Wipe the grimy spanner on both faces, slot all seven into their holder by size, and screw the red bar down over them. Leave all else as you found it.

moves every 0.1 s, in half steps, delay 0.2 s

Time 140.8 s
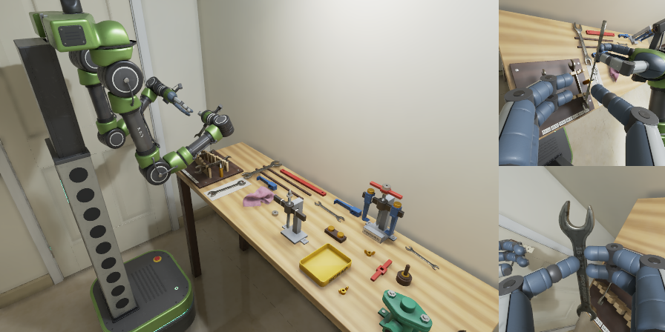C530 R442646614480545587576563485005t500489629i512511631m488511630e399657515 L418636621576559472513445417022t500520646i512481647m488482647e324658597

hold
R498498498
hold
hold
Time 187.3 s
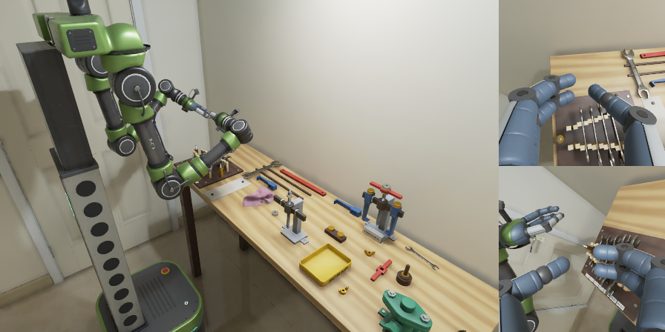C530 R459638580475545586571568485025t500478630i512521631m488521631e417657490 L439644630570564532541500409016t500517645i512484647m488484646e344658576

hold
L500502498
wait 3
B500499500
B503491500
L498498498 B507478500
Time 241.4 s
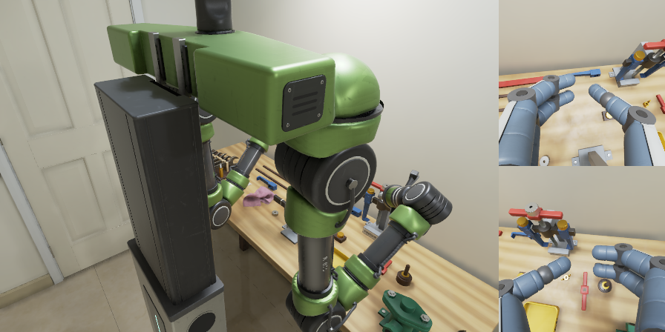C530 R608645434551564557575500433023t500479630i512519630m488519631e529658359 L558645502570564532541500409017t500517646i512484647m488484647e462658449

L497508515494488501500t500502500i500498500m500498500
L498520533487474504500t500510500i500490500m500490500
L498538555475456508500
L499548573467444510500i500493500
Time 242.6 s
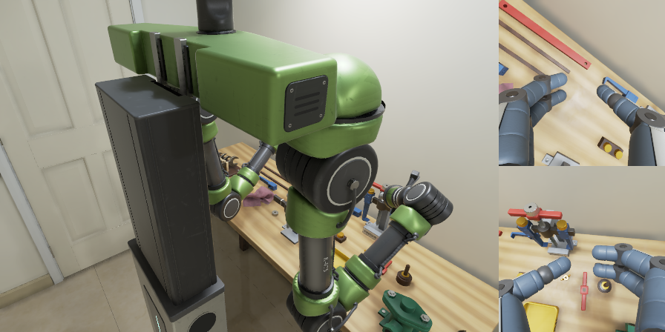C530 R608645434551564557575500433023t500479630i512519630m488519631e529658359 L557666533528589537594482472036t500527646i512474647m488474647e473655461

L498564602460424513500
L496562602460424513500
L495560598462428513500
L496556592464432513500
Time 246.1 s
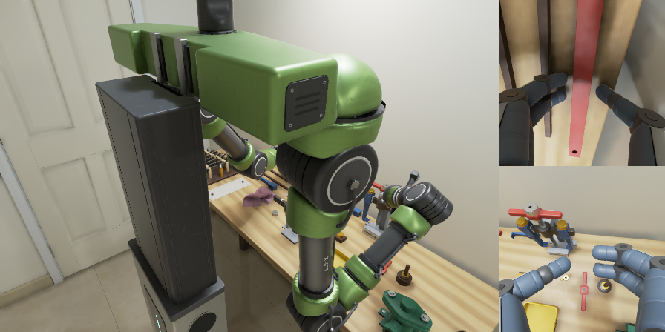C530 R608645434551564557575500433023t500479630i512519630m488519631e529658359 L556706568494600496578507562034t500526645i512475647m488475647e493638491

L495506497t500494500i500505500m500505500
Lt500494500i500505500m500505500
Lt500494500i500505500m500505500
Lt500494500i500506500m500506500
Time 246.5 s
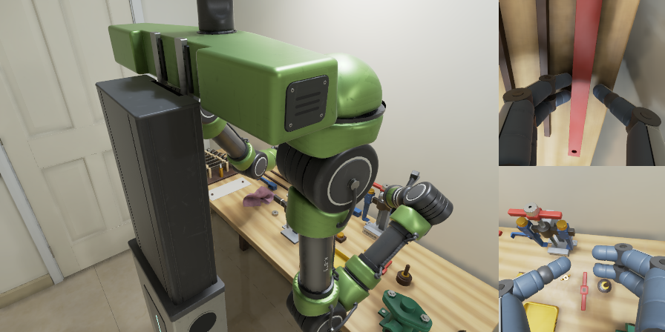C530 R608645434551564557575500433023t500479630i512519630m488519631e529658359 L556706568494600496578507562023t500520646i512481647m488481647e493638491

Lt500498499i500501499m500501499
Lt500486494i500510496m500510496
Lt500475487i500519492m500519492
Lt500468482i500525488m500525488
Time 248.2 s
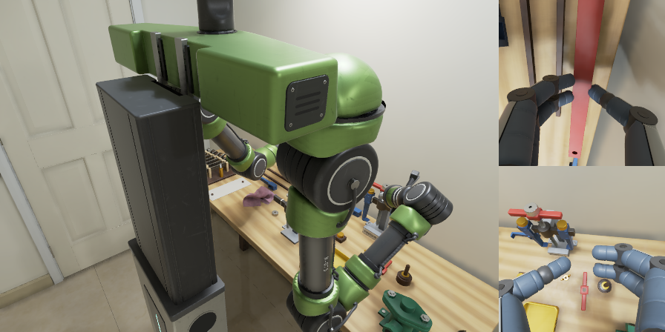C530 R608645434551564557575500433023t500479630i512519630m488519631e528658359 L553688568494600496578508562016t500516644i512484646m488484646e491639491

L372470537
L367480540
L365484540
L365486540500502500500
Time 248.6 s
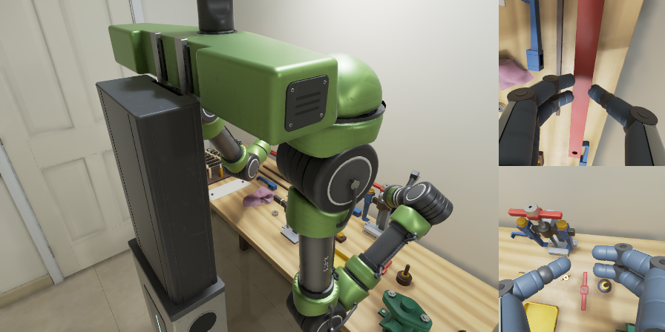C530 R608645434551564557575500433023t500479630i512519630m488519631e528658359 L532679575494600495578508562016t500516644i512484646m488484646e482642492

L367486540
L367486538
L367486538
L365484540
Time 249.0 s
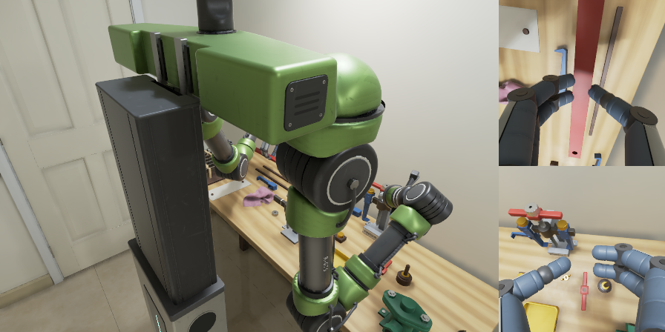C530 R608645434551564557575500433023t500479630i512519630m488519631e529658359 L509677583494600495579507561016t500516644i512484646m488484646e473642495

L367484540500502502500
L367484540
L367486540
L367486538
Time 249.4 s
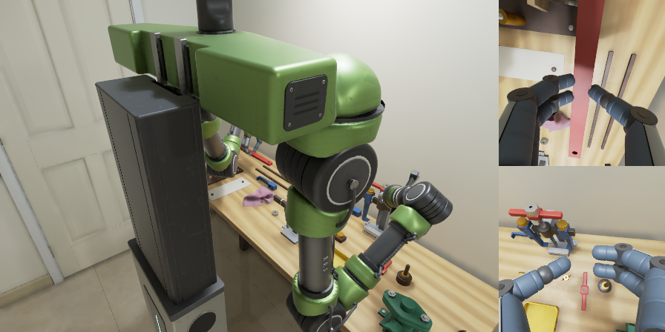C530 R608645434551564557575500433023t500479630i512519630m488519631e529658359 L490675589494600495579508561016t500516644i512484646m488484646e465641499

L367484538
L367484538
L367484538500502500500
L367488540
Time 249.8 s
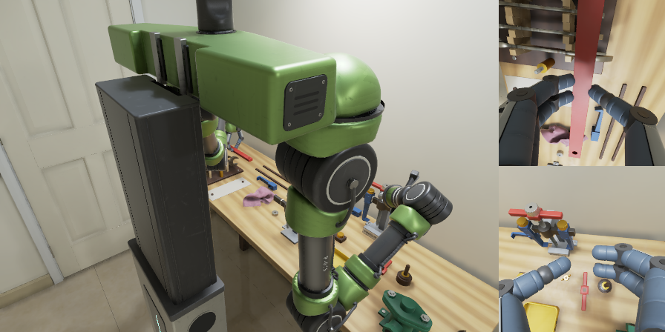C530 R608645434551564557575500433023t500479630i512519630m488519631e529658359 L467673596494600495579508560016t500516644i512484646m488484646e456636505

L374502536
L390524532
L418544521t500472485i500526487m500526487
L453554510
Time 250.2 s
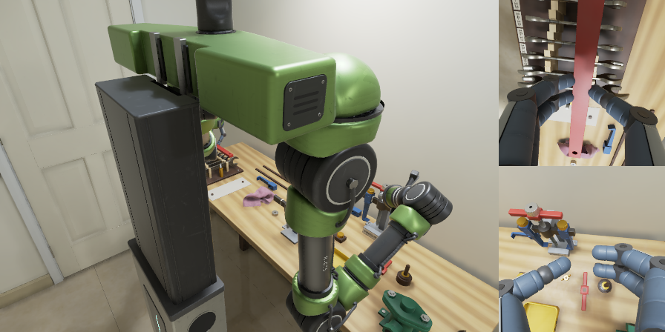C530 R608645434551564557575500433023t500479630i512519630m488519631e529658359 L445673604494600495580508560016t500516644i512484646m488484646e446629512

L482546501
L498528498
hold
hold
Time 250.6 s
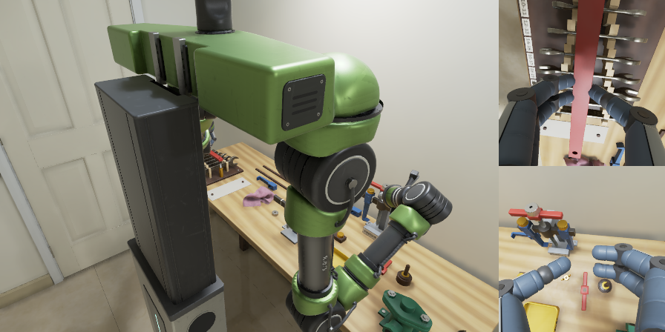C530 R608645434551564557575500433023t500479630i512519630m488519631e529658359 L437682606494600495580508560016t500516644i512484646m488484646e444627513

hold
hold
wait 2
L499496496
hold
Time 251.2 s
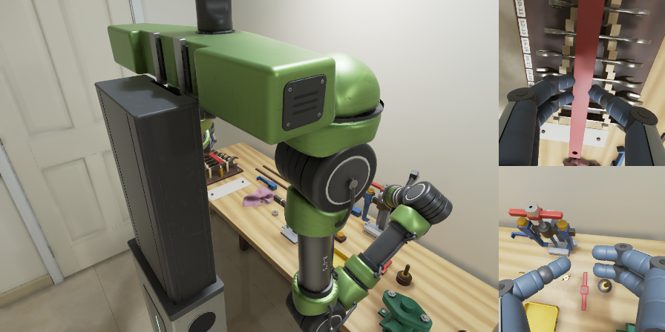C530 R608645434551564557575500433023t500479630i512519630m488519631e529658359 L437682606494600495580508560016t500516644i512484646m488484646e444627513

L499496496
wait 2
L504502497498500502500
L508506499496500503500
L508510501
L504512499
L502512498
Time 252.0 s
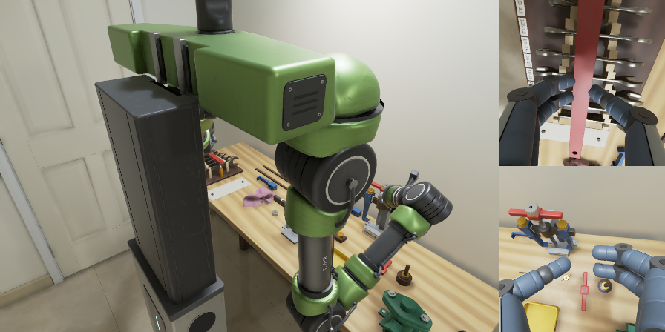C530 R608645434551564557575500433023t500479630i512519630m488519631e529658359 L438683606492600494580510559016t500516644i512484646m488484646e444627514

L500512498
L499508496
hold
hold
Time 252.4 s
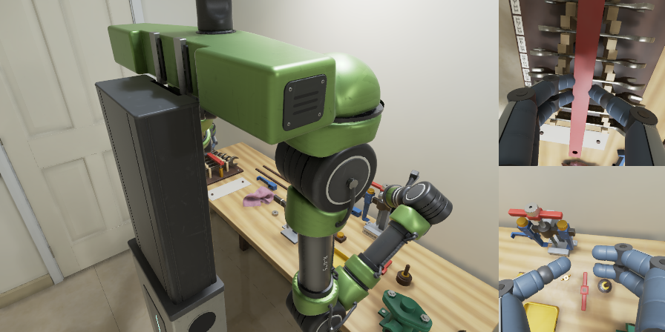C530 R608645434551564557575500433023t500479630i512519630m488519631e529658359 L438686606492599494580510559016t500516644i512484646m488484646e444626514

hold
L500506498
L499514496
L499522496
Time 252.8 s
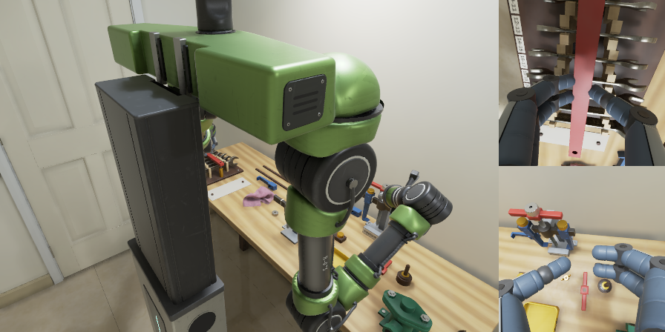C530 R608645434551564557575500433023t500479630i512519630m488519631e529658359 L438687606492600494580510559016t500516644i512484646m488484646e444626514

L499522496
L501516496
hold
hold
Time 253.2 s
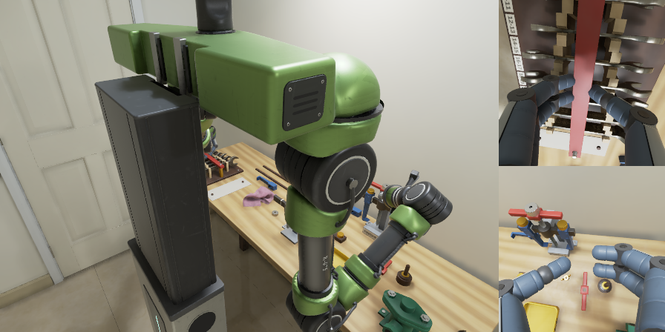C530 R608645434551564557575500433023t500479630i512519630m488519631e529658359 L438690606492600494580510559016t500516644i512484646m488484646e444626514

hold
Lt500485495i500514495m500514495
L500498498t500499500i500501500m500501500
Lt500501500i500499500m500499500
Lt500502500i500498500m500498500
Lt500503499i500497499m500497499
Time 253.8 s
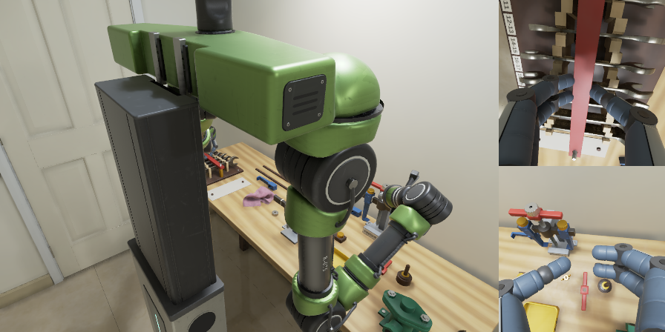C530 R608645434551564557575500433023t500479630i512519630m488519631e529658359 L438690606492600494580510559020t500518645i512482647m488482647e444626515

L499494496t500507500i500494500m500494500
L499476496t500508501i500494500m500494500
L499450496t500508501
L503418491t500503501
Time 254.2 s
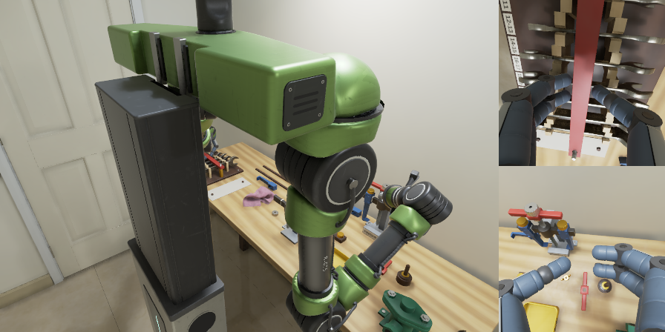C530 R608645434551564557575500433023t500479630i512519630m488519631e529658359 L438689606492600494580510559032t500525645i512476646m488476646e444626514

L509394484502504502500
L525390459506510501500t500499500
L541396434513516502500t500499500
L555414409514520501500
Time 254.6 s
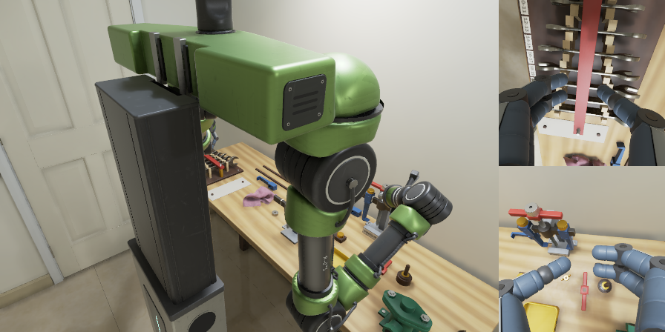C530 R608645434551564557575500433023t500479630i512519630m488519631e529658359 L440674604492600496581509558035t500527645i512475646m488475646e445629512

L565426395516524501500
L570438388518526501500
L573442387518526501500
L578448391516526501500
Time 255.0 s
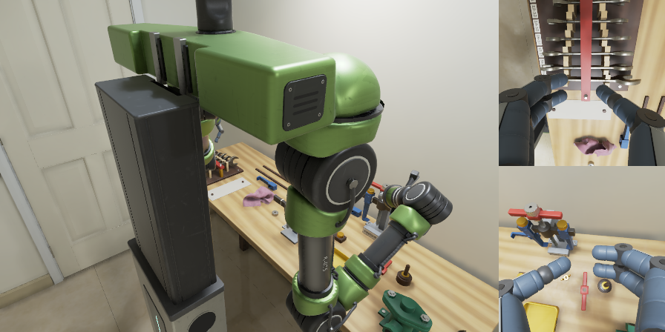C530 R608645434551564557575500433023t500479630i512519630m488519631e529658359 L451660586491599509589504546035t500526645i512475646m488475646e450641499

L585452394514526501500
L592458400512526500500
L601466407508526501500
L611476417504526499500
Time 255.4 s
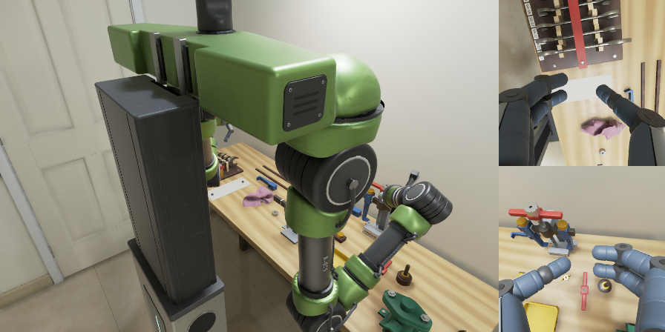C530 R608645434551564557575500433023t500479630i512519630m488519631e529658359 L463653571492598518594501534035t500526645i512475646m488475646e455649485

L619486426500526500500
L622494432498526498500
L622498432496526499500
L619498428495524497500
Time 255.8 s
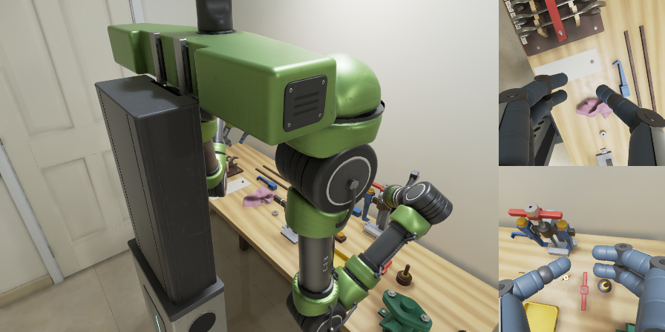C530 R608645434551564557575500433023t500479630i512519630m488519631e529658359 L485650557495598521598501518035t500526645i512475646m488475646e461652478

L617500424495524497500
L611500417496524499500
L606500412496526499500
L601500405496526499500
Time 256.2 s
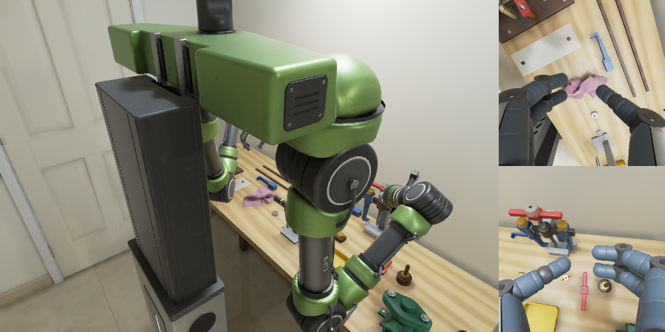C530 R608645434551564557575500433023t500479630i512519630m488519631e529658359 L503650546498598519600501506035t500526645i512475646m488475646e467653473

L598498399496526499500
L591498394494526499500
L584500390494526499500
L577498385494526499500
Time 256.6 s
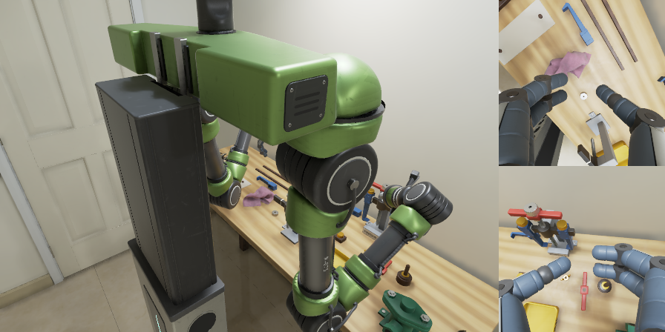C530 R608645434551564557574500433023t500479630i512519630m488519631e529658359 L522650527501599517599501488035t500526645i512475646m488475646e471654467

L570500380496526499500
L563498377496526499500
L557498372494526501500
L548498370494528501500
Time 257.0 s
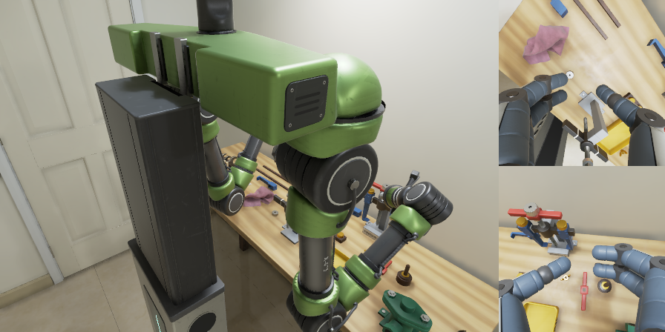C530 R608645434551564557575500433023t500479630i512519630m488519631e529658359 L532650509503599515597501475035t500526645i512475646m488475646e472656461

L539498367494528501500
L529498365494528501500
L520498362494528501500
L512498362494530501500
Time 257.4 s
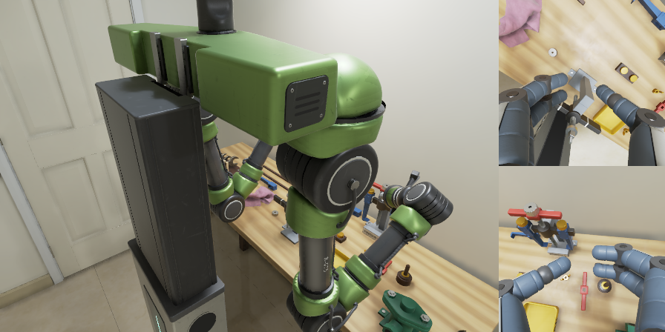C530 R608645434551564557575500433023t500479630i512519630m488519631e529658359 L540650487504599512592501460035t500526645i512475646m488475646e472656454

L506500361494530501500
L502506362494530503500
L505516365494530503500
L514534372495528505500
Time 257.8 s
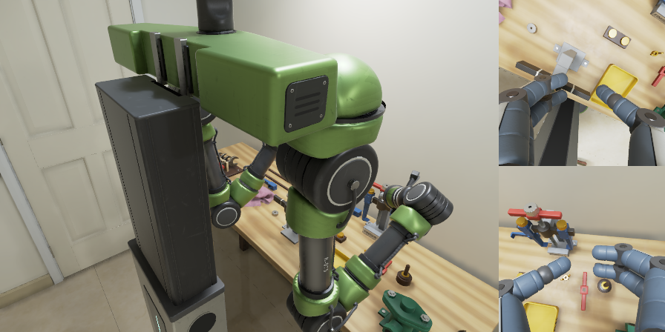C530 R608645433551564557575500433023t500479630i512519630m488519631e529658359 L542650463504600508583501445035t500526645i512475646m488475646e469657449

L525552380495528505500
L537570390497526505500
L547580396499524504500
L552588405499522504500
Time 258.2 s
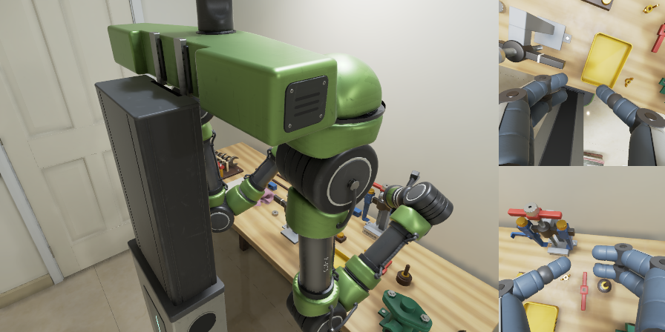C530 R608645433551564557575500433023t500479630i512519630m488519631e529658359 L545657442502600506573503432035t500526645i512475646m488475646e466658446

L555590409499522506500
L558592413499522506500
L558592413499522504500
L556590417499520504500
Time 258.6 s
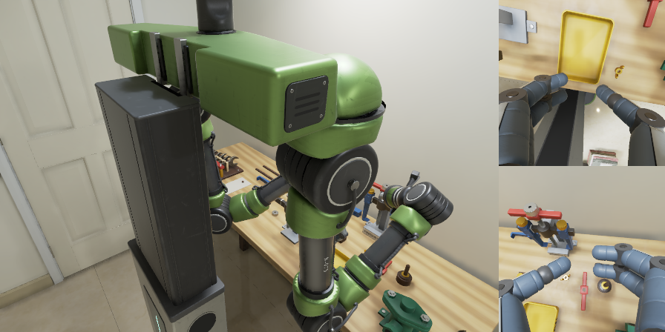C530 R608645433551564557575500433023t500479630i512519630m488519631e529658359 L555674424498600506562506422035t500526645i512475646m488475646e469657444

L553586422501518504500
L543570435500516502500
L534554449500512502500
L519532470498508500500
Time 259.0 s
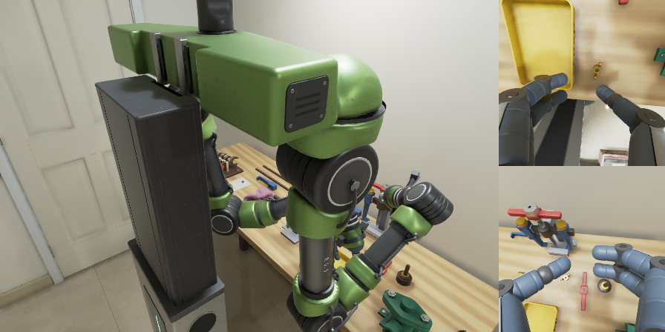C530 R608645433551564557575500433023t500479630i512519630m488519631e529658359 L563687412496600507554508416035t500526645i512475646m488475646e476656441

hold
hold
hold
hold
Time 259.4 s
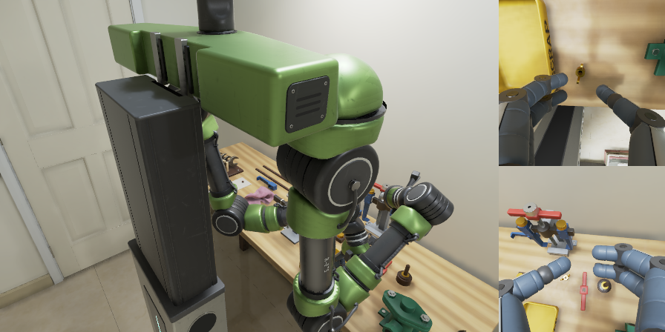C530 R609645433551564557575500433023t500479630i512519630m488519631e529658359 L566691408496600507551508414035t500526645i512475646m488475646e478656440

hold
hold
L498500502
hold
L496500503
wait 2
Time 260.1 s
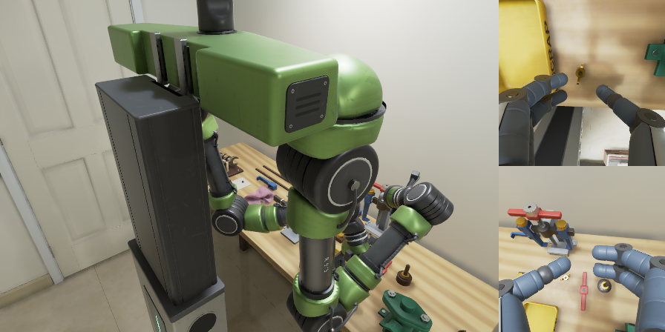C530 R608645433551564557575500433023t500479630i512519630m488519631e529658359 L566691409496600507551508414035t500526645i512475646m488475646e478656440

hold
L498520500500496500500t500496500i500504500m500504500
L498540502500494500500t500495500m500505500
L496558503500492500500i500504500
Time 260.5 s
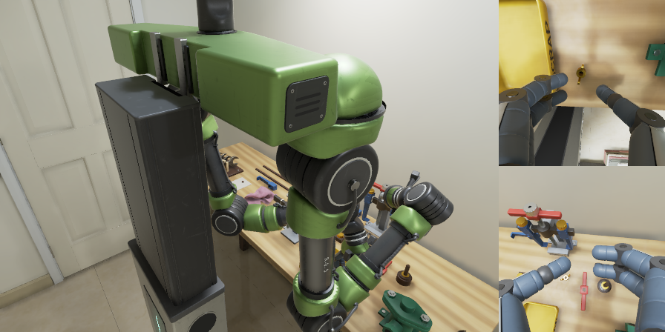C530 R608645433551564557575500433023t500479630i512519630m488519631e529658359 L566692409496600507551508414033t500525645i512475646m488475646e477656440

L496562503t500493498i500506499m500505499
L496558503500496498500t500499500i500502500m500501500
L496548501t500493498i500505499m500505499
L498530500t500502501i500499501m500499501
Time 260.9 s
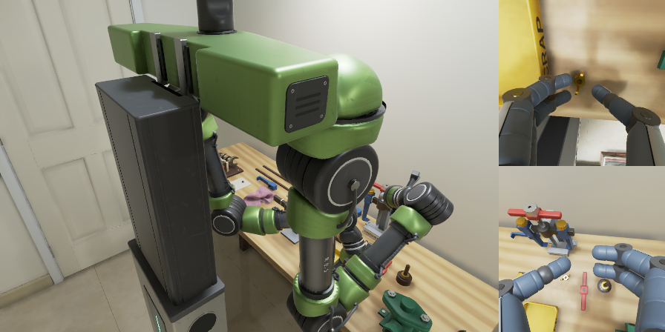C530 R608645433551564557575500433023t500479630i512519630m488519631e529658359 L566702409495600507554508416021t500519644i512481646m488481646e475656441

hold
hold
Li500499500m500499500
hold
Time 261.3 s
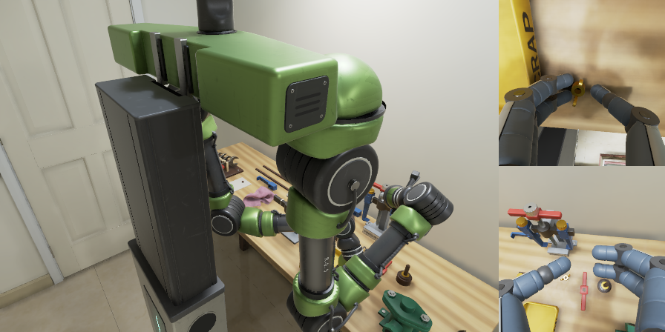C530 R608645433551564557575500433023t500479630i512519630m488519631e529658359 L566706409496600506555507417023t500520645i512480647m488480647e475656441

Lt500502501
L498500500t500496501i500505500m500505500
L498502500t500496500
Lt500495500i500505500m500505500
Lt500494500i500505500m500505500
Li500505500m500505500
L496502501t500495500i500505500m500506500
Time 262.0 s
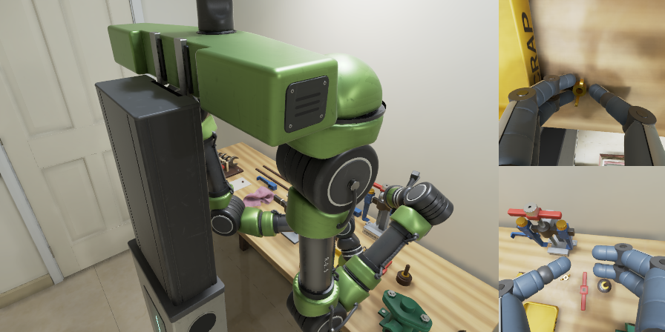C530 R608645433551564557575500433023t500479630i512519630m488519631e529658359 L566706409496600506555507416014t500516646i512485647m488485647e475656441

Lt500500499i500505500m500501500
Lt500500499i500505500m500500499
Li500506500
Lt500492497i500505497m500508497
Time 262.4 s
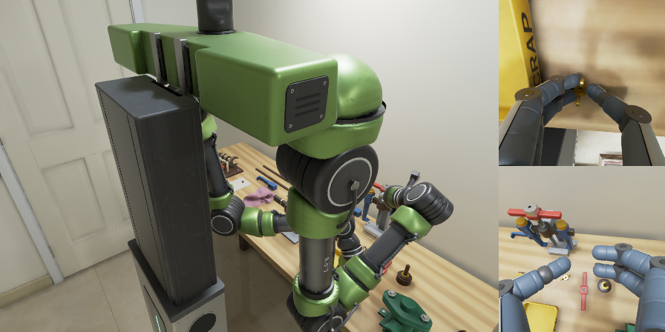C530 R608645433551564557575500433023t500479630i512519630m488519631e529658359 L566706409496600506555507417009t500514645i512491647m488486647e474656441

Lt500480491i500513493m500518493
Lt500470483i500521488m500525488
L498498500t500469481i500522487m500527487
L498496500t500471482
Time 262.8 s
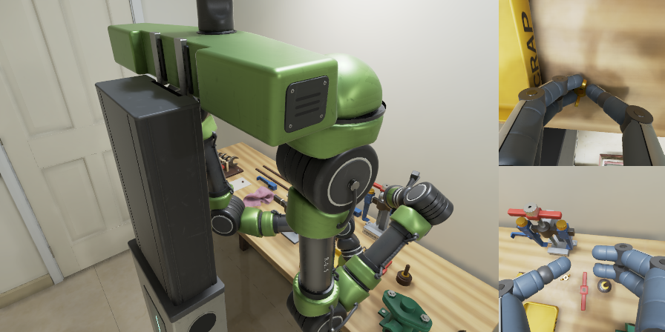C530 R608645433551564557575500433023t500479630i512519630m488519631e529658359 L566706409496600506555507417004t500512644i512493646m488488646e474656441

L498490500t500472483i500522487m500528486
L498482500
L498470500t500473484
L498458500
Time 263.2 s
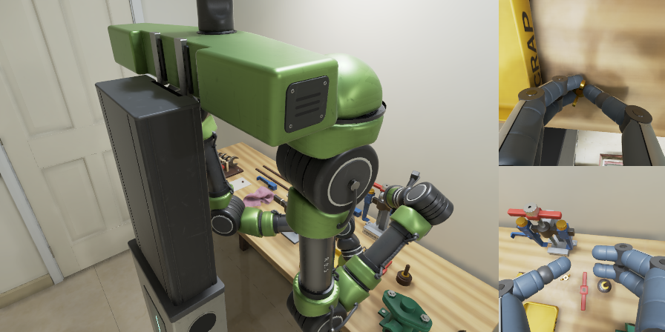C530 R608645433551564557575500433023t500479630i512519630m488519631e529658359 L566705409496600506555508417003t500510643i512493646m488488647e475656441

L498442498
L498426498
L498420498
L498428500
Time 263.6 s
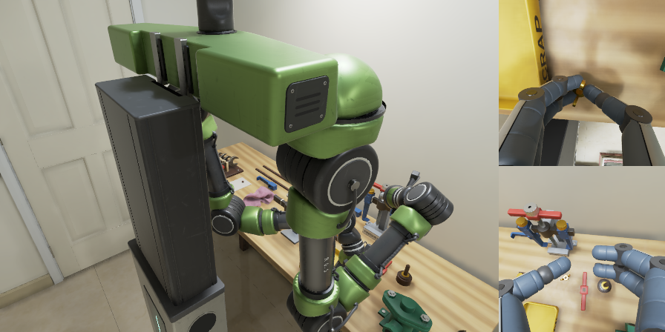C530 R608645433551564557575500433023t500479630i512519630m488519631e529658359 L566696409496600506555507417003t500510643i512493646m488488647e476656441

L498448500
hold
L496488501
hold
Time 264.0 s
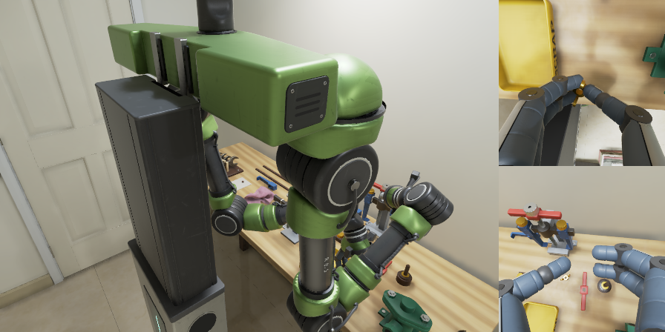C530 R608645433551564557575500433023t500479630i512519630m488519631e529658359 L566687409496600506555507417003t500510643i512493646m488488647e478656440

Lm500529484
hold
Ri500500501
Rt500494506i500506506m500506506
Rt500477515i500523515m500523515
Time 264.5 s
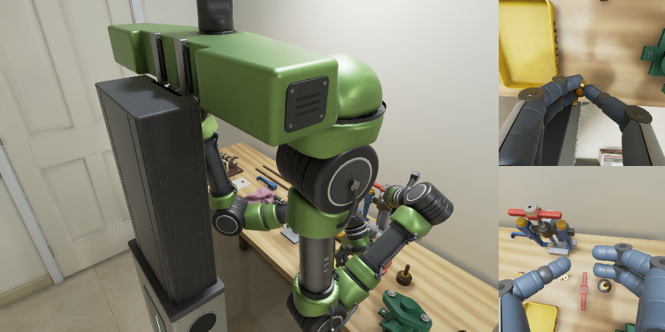C530 R608645433551564557575500433023t500479630i512519630m488519631e529658359 L565686409496600506555507417003t500510643i512493646m488488647e478656440

Rt500458516i500542516m500542516
Rt500457509i500546509m500546509
Rt500472502m500531501
Rt500485498i500515498m500515498
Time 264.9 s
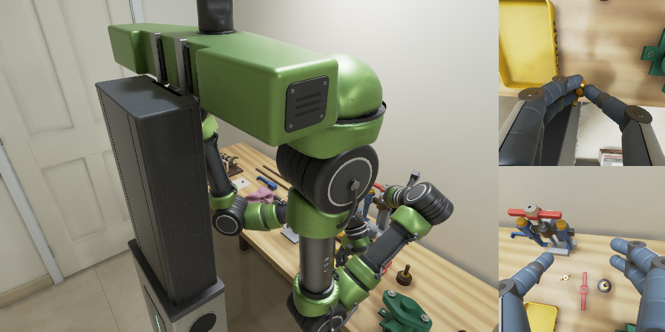C530 R608645433551564557575500433102t500440647i512559649m488559649e529658359 L565686409496600506555507417003t500510643i512493646m488488647e478656440

hold
Lt500473485
Rt500503500i500496500m500497500 L498498502502500500500
Rt500512500i500488500m500488500 L495490519503500495500
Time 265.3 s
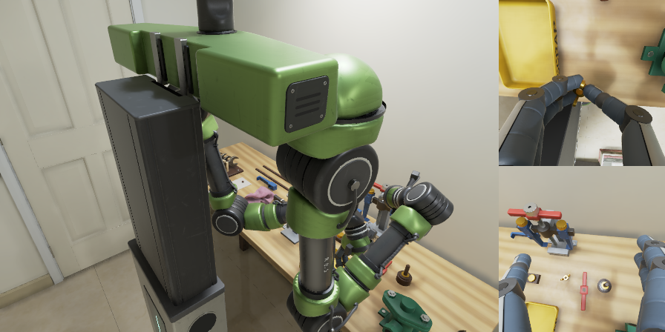C530 R608645433551564557575500433126t500426646i512574647m488573647e529658359 L565686409496600506555507417003t500510643i512494646m488488647e478656440

R496500501500502500500 L493480542506502489500
R493512505497510507500t500510499i500490499m500490499 L488466571507504482500
R488528512493522518500t500510499i500490499m500490499 L486456594510506478500
R483550521489536528500t500511500i500489500m500489500 L483450611514506473500
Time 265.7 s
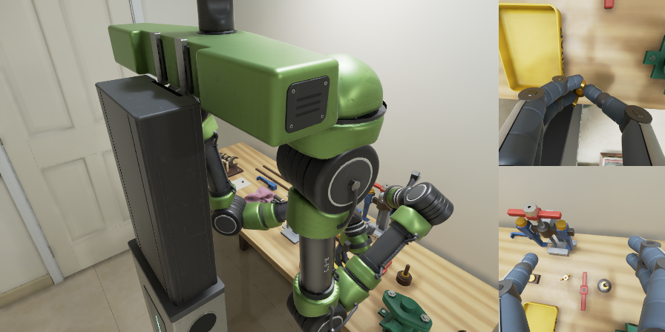C530 R608646434552566555572501431103t500439646i512559647m488559647e528658359 L565683417503600509554506416003t500511644i512494646m488488647e475656441

R481568528485548539500t500512500i500488500m500488500 L482446619515506471500
R477580532484556546500t500512500i500488500m500488500 L483444621515506469500
R476586535482562548500t500512500i500488500m500488500 L483444623515508469500
R476590535480564550500t500512500i500488500m500488500 L483444623515508469500
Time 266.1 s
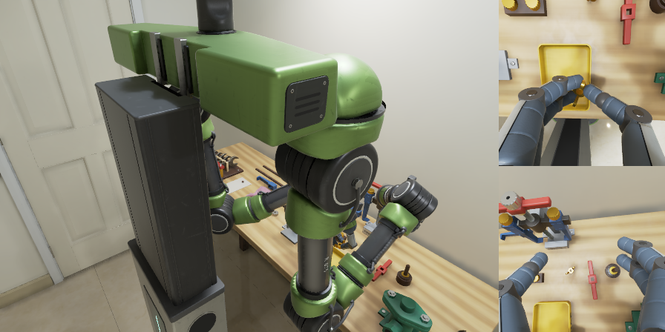C530 R605658438547581535549508413074t500454646i512545647m488545647e527658359 L563674437520597516552504414003t500511644i512494646m488488647e466658445

R476590535480566550500t500512500i500488500m500488500 L483444623515506469500
R478592534480566550500t500512500i500488500m500488500 L483444623517506469500
R478590534480566550500t500502500i500499500m500499500 L483446623517506469500
R479588532482562550500t500505499i500496499m500496499 L483444623517506471500
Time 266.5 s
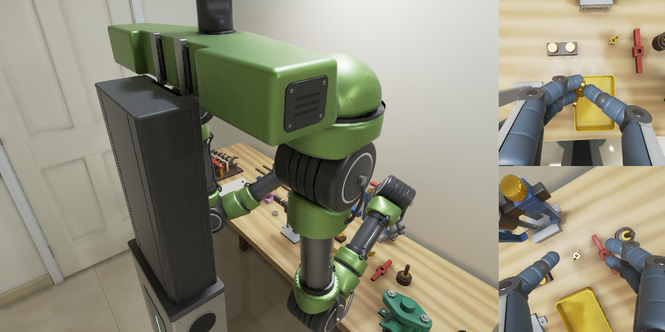C530 R602673443532594512516507401049t500467646i512533647m488533647e531657364 L561665456536591522549501413003t500511644i512494646m488488647e459658445

R481582530484558546500t500502500i500498500m500498500 L483446623515506471500
R484568523486548537500t500505499i500496499m500496499 L483444623515506469500
R487552517489538528500t500502500i500498500m500498500 L483444621515506469500t500474486m500530483
R492530510495522517500 L484446617515506471500
